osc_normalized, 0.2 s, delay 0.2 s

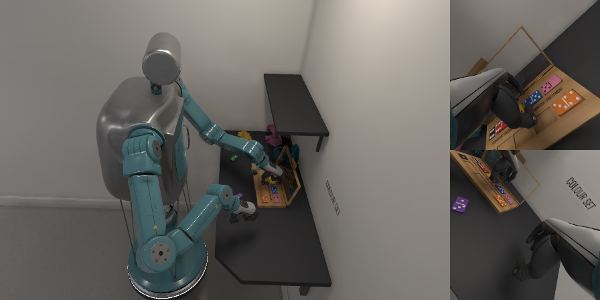R 402 -216 73, 0 0 -100, 97 25 0, 23, tips 16 21 106, 16 73 108, 6 44 74. L 544 24 42, 0 0 -100, -100 -5 0, 17, tips 17 -24 107, 17 -70 108, 7 -44 71. Base. Camera 322 -902 961, 0 79 -61, 100 2 3

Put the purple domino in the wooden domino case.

[0.000, 0.000, 0.000, 0.000, 0.000, 0.000, 0.52, 0.000, 0.000, 0.000, 0.000, 0.000, 0.000, 0.000, 0.000, 0.000, -0.003, 0.002, 0.000, 0.000, 0.000, 0.000, 0.64, 0.000, 0.000, 0.000, 0.000, 0.000, 0.000, 0.000, 0.000, 0.000, 0.000, 0.000, 0.000]
